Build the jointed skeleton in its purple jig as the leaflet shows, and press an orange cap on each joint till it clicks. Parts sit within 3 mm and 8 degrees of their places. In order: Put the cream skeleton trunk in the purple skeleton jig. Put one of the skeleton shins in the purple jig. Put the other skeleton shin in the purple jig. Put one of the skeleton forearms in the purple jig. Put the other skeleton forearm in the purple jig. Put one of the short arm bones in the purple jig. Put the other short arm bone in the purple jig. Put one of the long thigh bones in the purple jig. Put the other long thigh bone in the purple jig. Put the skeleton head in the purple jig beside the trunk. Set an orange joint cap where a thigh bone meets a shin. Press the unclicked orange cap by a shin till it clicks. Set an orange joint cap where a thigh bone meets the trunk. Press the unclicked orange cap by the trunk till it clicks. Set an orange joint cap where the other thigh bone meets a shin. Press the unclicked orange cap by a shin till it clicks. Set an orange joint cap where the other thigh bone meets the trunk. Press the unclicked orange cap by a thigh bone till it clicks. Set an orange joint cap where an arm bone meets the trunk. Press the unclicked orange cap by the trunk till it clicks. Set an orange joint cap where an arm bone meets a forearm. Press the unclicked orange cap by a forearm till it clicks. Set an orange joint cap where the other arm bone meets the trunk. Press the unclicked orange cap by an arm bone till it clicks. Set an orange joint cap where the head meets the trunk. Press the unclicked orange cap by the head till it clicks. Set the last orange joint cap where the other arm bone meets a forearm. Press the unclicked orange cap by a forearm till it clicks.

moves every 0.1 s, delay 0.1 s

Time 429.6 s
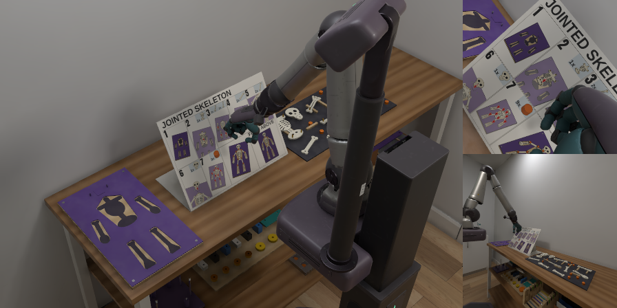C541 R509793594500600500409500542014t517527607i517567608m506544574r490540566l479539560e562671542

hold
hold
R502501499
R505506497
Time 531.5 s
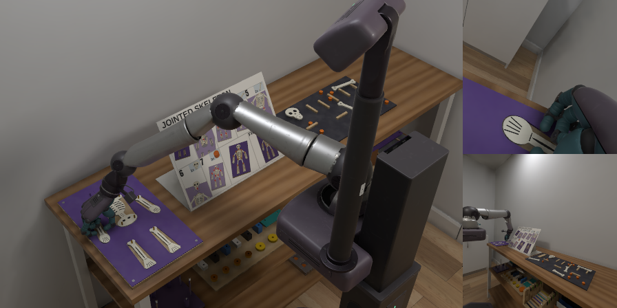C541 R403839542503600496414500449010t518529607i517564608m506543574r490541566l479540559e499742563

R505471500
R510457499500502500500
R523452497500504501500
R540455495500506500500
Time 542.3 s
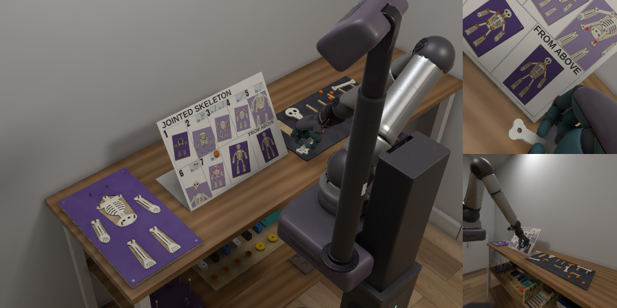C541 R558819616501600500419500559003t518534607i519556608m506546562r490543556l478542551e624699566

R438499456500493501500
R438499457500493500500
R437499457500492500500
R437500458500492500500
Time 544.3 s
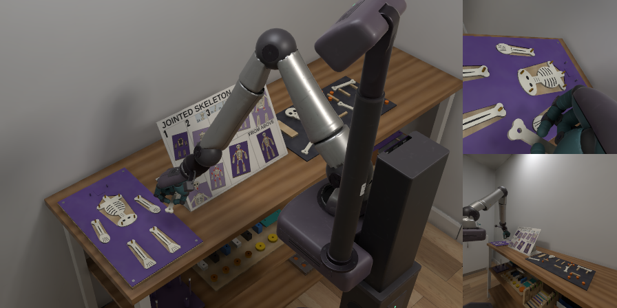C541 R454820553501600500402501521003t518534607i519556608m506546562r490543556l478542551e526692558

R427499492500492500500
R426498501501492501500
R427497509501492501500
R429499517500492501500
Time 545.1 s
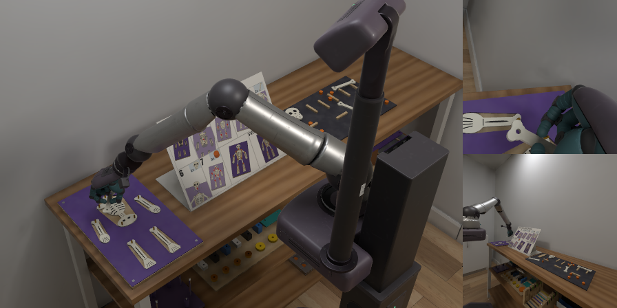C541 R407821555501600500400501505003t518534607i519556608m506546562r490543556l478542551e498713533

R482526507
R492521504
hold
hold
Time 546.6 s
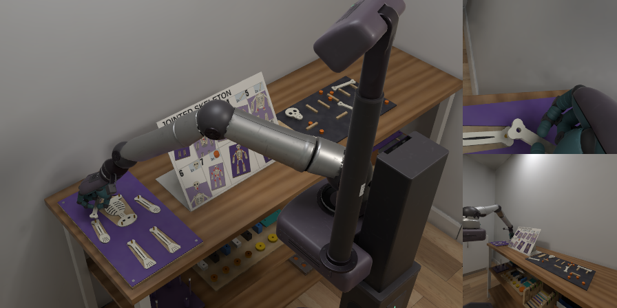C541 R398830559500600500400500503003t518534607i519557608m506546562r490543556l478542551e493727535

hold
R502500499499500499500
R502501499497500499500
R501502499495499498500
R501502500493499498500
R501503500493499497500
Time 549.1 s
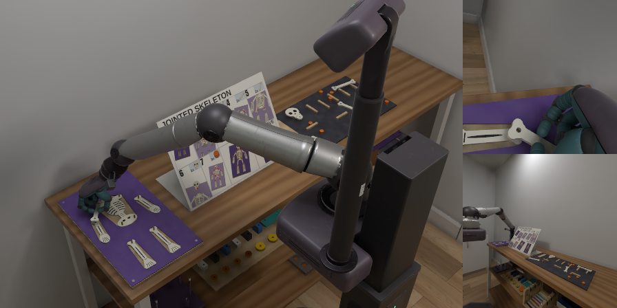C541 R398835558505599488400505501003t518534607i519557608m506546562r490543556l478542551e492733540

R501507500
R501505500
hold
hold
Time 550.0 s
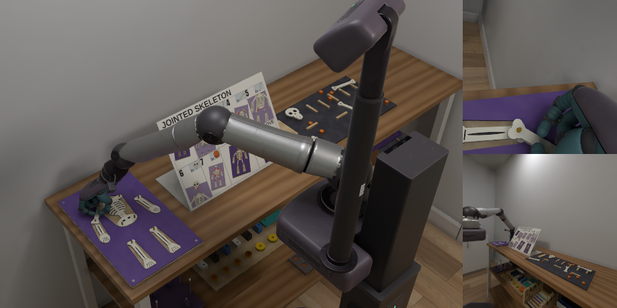C541 R398837558505599488400505500003t518534607i518557609m506546562r490543556l478542551e492736541

Rt501495500i500504499
Rt500495501i499508500m500499503r500499502l500499501
Rt500498500i499506500m500498507r500497503l501497503
Rm500498507r500498506l500498505
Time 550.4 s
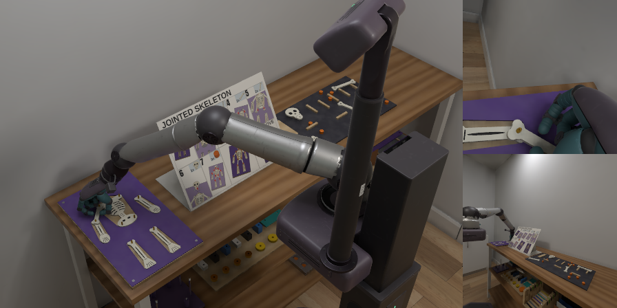C541 R398837558505599488400505501010t518529607i518562608m506545564r490542557l478541552e492736541

Rm500499507r500499504l500499503
Rm500500505r500500503l500500502
Rr500500502l501500502
Rr500500502
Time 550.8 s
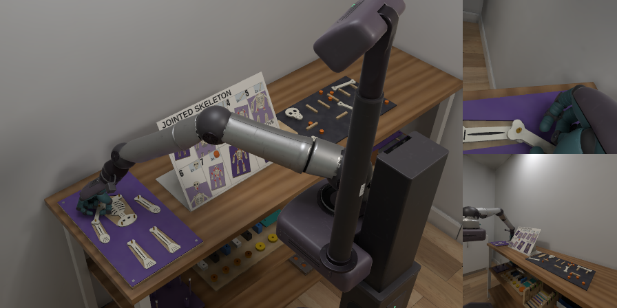C541 R398837558505599488400505500010t518529607i518564608m506543573r490540562l478539556e492736541

R502498500m500500501r500500502
R502493500r500500502l500500502
R502485500r500500502
R505472498500501500500r500500502l500500502
R511459495500502500500
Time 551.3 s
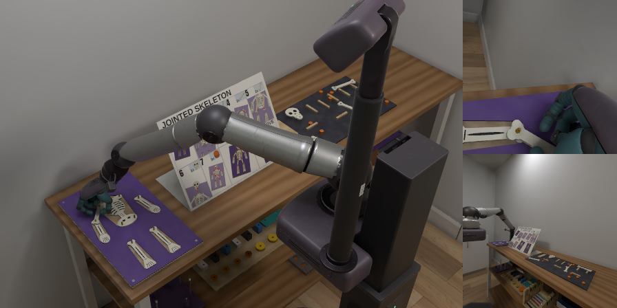C541 R398836558505599488400505501010t518529607i518564608m506543574r490540565l479539558e492734541

R524455489500505500500
R539459482500508500500
R553470476501511500500
R564482472501514500500
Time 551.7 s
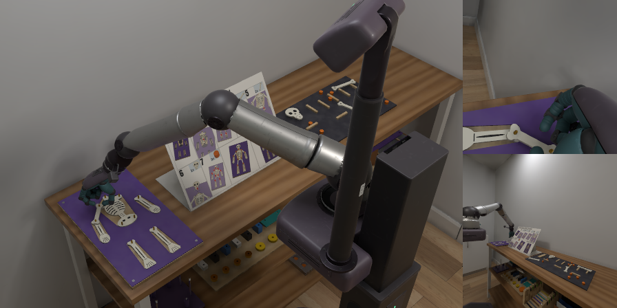C541 R404823556504599488400505505010t518529607i518564608m506543574r490540566l479539560e496719538

R569491471501516500500
R573497472501517500500
R575500477501518499500
R577501484501518499500e536469524
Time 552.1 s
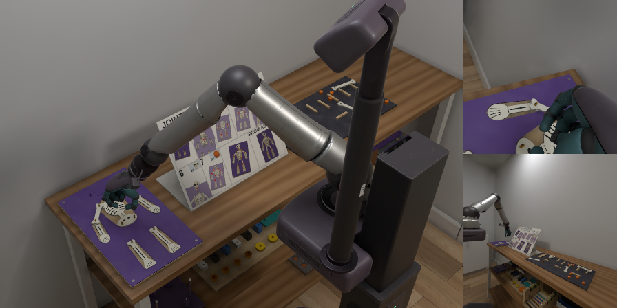C541 R424819547501599488402503522010t518529607i518564608m506543574r490540566l479539560e507700536

R578500494501518499500e536475531
R578500503501518499500e536480533
R576499512501517499500e534483528
R574499518501517499500e533485524
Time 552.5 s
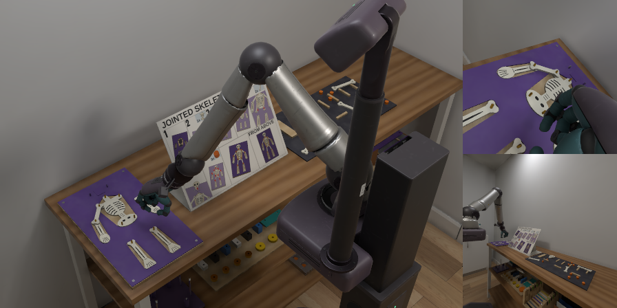C541 R448819544499599489409504541010t518529607i518564608m506543574r490540566l479539560e519691545

R572499524501517499500
R571500529501518499500
R569500534501518499500
R567499538501518500500
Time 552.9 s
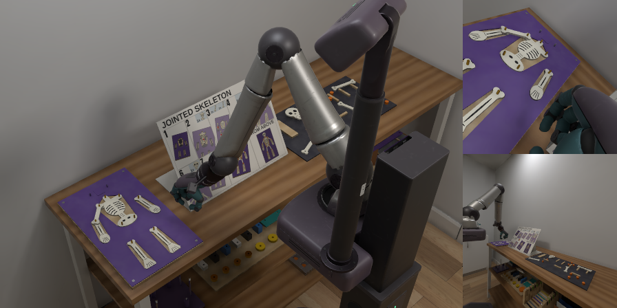C541 R471819551498600491419503558010t518529607i518564608m506543574r490540566l479539560e530687553

R565499540501517500500
R564499542501518499500
R563500543501518499500
R563500543501518499500
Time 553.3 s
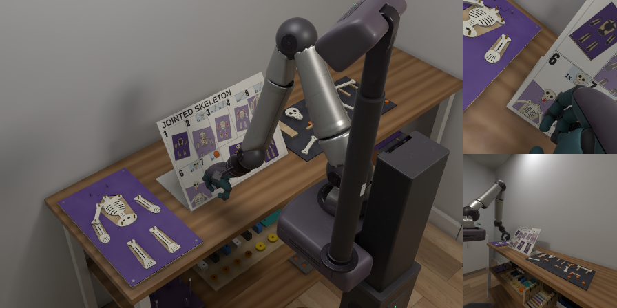C541 R492819564496600493432503573010t518529607i518564608m506543574r490540566l479539560e541684559

R563500544501518499500e537496516
R563499544501518499500e539497515
R563499543501518499500
R562499543501518499500
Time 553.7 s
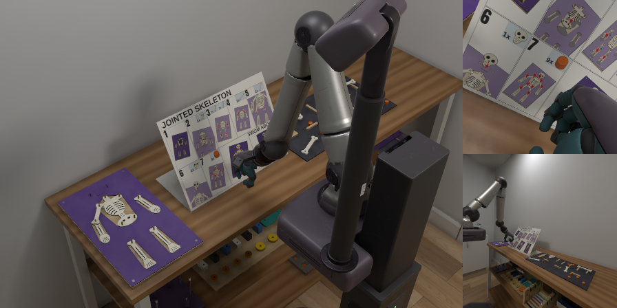C541 R512819578496600494448503585010t518529607i518564608m506543574r490540566l479539560e552682564

R562500543501518499500
R562500544501518499500
R562500545501518499500
R561500546501518499500
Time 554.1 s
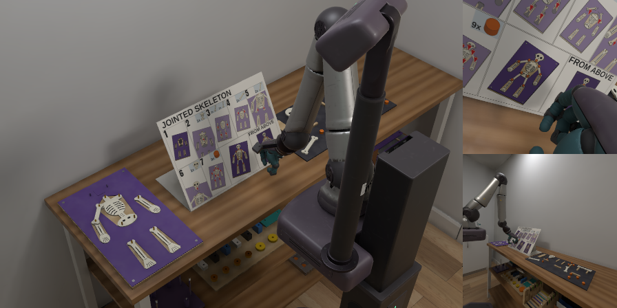C541 R532819592495600496466502594010t518529607i518564608m506543574r490540566l479539560e564682567

R560501547501518499500
R558501549501518499500
R557502550501518498500
R555503551501517498500
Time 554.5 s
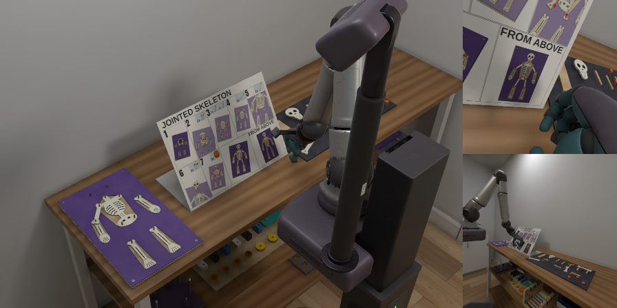C541 R551819608495600497486502599010t518529607i518564608m506543574r490540566l479539560e574682569

R554504553501518498500
R552504555501518499500
R551504556501518499500
R549504557501518499500
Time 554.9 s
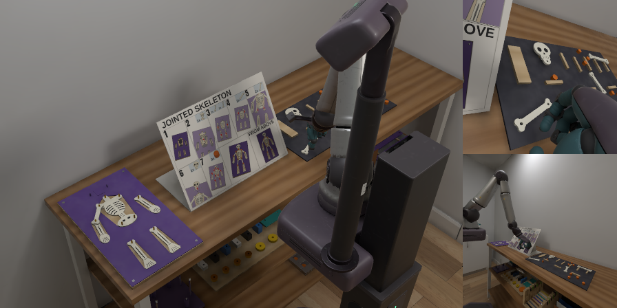C541 R568821625497600499506502600010t518529607i518564608m506543574r490540566l479539560e578685573

R547505558501518498500
R544506559500518498500
R543507561500518498500
R541507562500518499500
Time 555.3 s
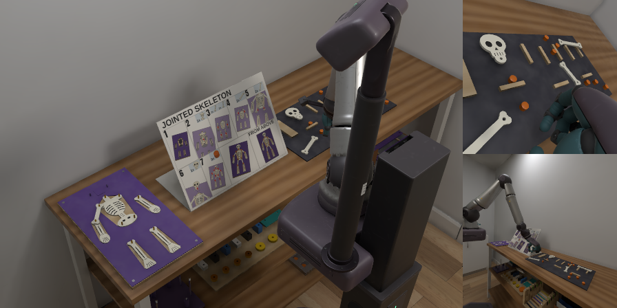C541 R583823644498600499526501597010t518529607i518564608m506543574r490540566l479539560e576691580

R540507563501518499500
R538507564501518498500
R536507564501517498500
R534507564501515498500e462567531
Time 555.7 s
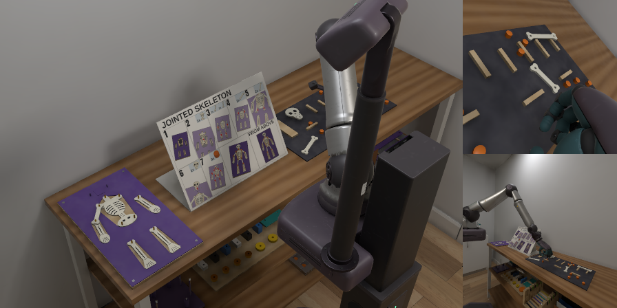C541 R597826664498600499545502589010t518529607i518564608m506543574r490540566l479539560e566704590

R531507560501512498500e475567527
R527506553501509499500e490561523
R522505543
R518504533501503499500
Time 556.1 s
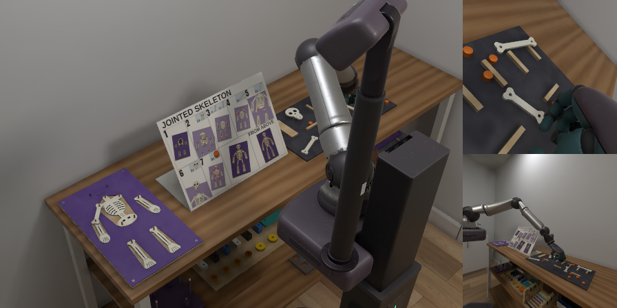C541 R607828684499600499558501582010t518529607i518564608m506543574r490540566l479539560e557724600

R513503522
hold
hold
hold
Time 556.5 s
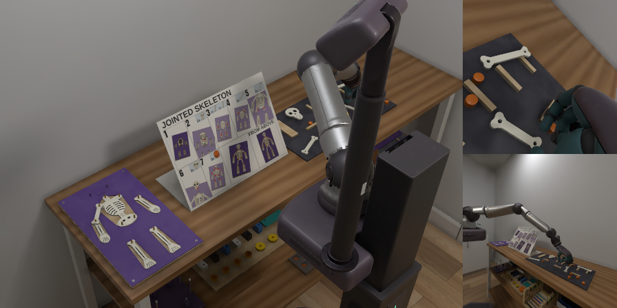C541 R612829694500600500560500580010t518529607i518564608m506543574r490540566l479539560e559734603

R500499499500500500500
hold
hold
R500503502
R500508505
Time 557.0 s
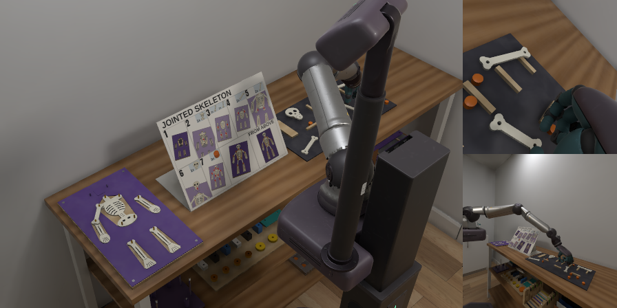C541 R612830694500600500560500580010t518529607i518564608m506543574r490540566l479539560e559735603

R499515509
R498521511
R498523508
R499521505
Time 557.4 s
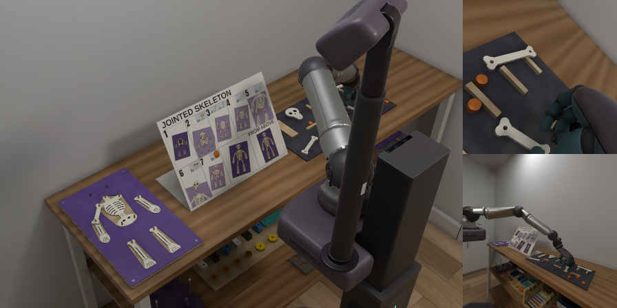C541 R612835697500600500560500580010t518529607i518564608m506543574r490540566l479539560e560740605

R500516501
R500511500
R500506499
hold
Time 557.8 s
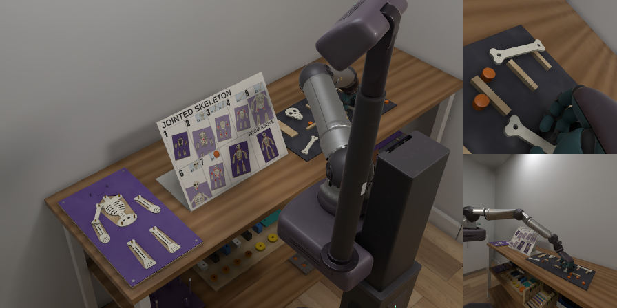C541 R612840698500600500560500580010t518529607i518564608m506543574r490540566l479539560e562746605

hold
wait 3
R499499497
hold
Rt499499500
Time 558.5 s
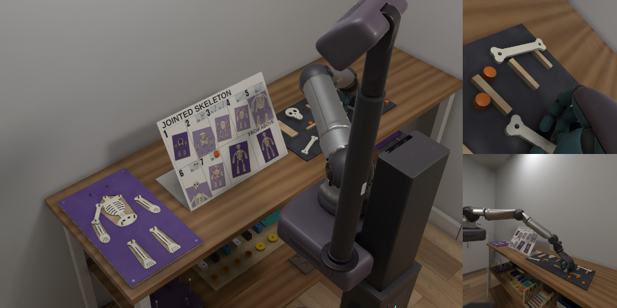C541 R612841698500600500560500580009t518530607i518564608m506543574r490540566l479539560e562746606

hold
hold
Rt500505500i501494500
hold
Ri501494500
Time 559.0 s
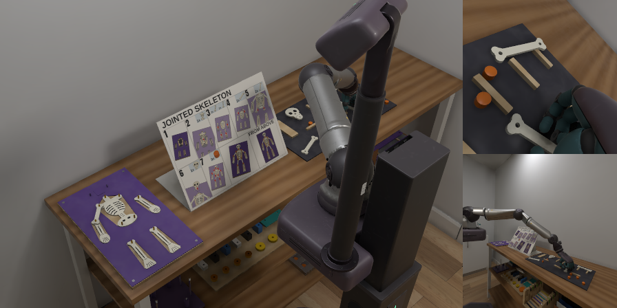C541 R612841698500600500560500580007t518531607i518562608m506543574r490540566l479539560e561746605

Ri501494500
Ri500494500
Rt500498500i500499499
Rt500501498i500498497m500500499r500500499l500500499
Rt500503498i501497497m500500497r500500497l501500497
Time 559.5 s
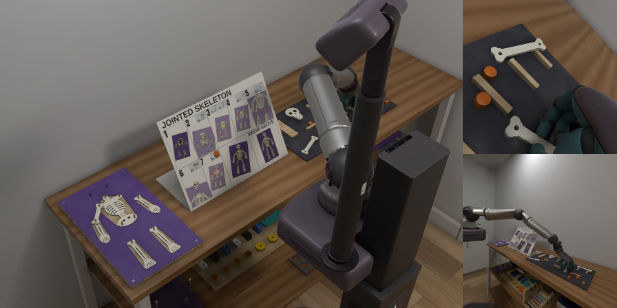C541 R612841698500600500560500580002t518533607i519556608m506543574r490540566l479539560e561746605

R499495499
R499488499t500504498i501495498m500500497r500500497l501500497
R500476498t500505498i501494498m500500497r500500497l500500498
R501464496i501493497m500500497r500500497l500500498
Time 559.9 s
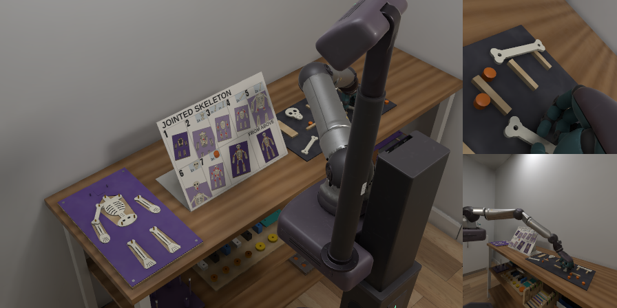C541 R612839698500600500560500580002t518534606i519557608m506543570r490540562l479539556e561745605

R505456487500499500500t500505497m500500497r500500497l500501498
R509450476
R514455460500498500500m500500497r500501497l500501498
R518467446500497500500
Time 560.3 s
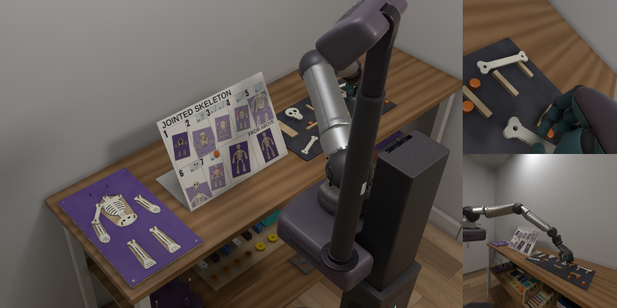C541 R614825694500600500559500581002t518534607i519556609m506543567r491540559l479540554e560733603

R513482435500496500500
R500492430500495500500m500501498r499501499l500501498
R482497430500495500500
R467498432499495500500
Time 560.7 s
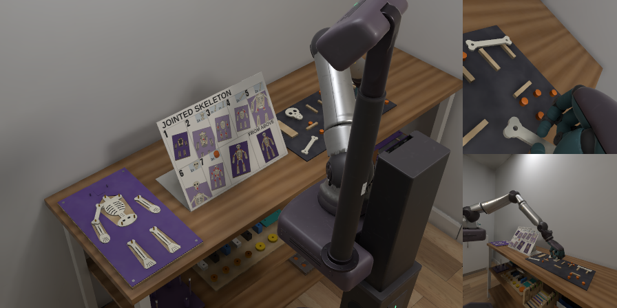C541 R617819674500600501556499583002t518534607i519556609m506544564r490541557l478541552e566712595

R457499436499496500500m500501499r500501499
R451499441499496500500
R447500444500496500500
R444499447500495501500e484475473
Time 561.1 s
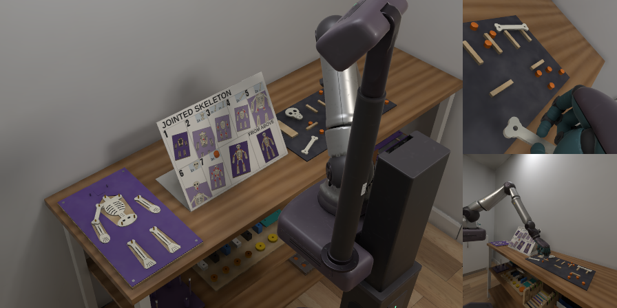C541 R603819654501600501552499586002t518534607i519556609m506545563r490542556l478541551e567697585

R443499449500495501500e480478474
R442499451499496500500e475482475
R441500452499496500500e469485475
R440500453499496500500e465488474
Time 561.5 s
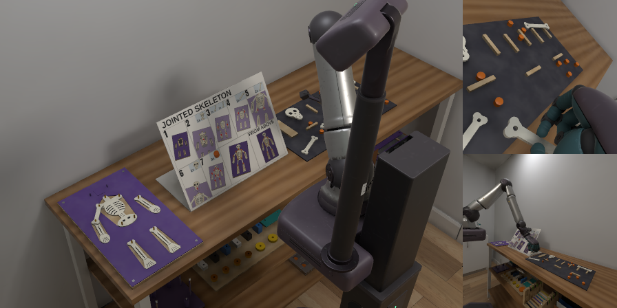C541 R585819638500600501547499588002t518534607i519556609m506545563r490542556l478541551e561689577

R440500453500496500500e462490472
R441499453500496500500e461492470
R441499453500496500500e461493467
R441500453499495500500e462494465
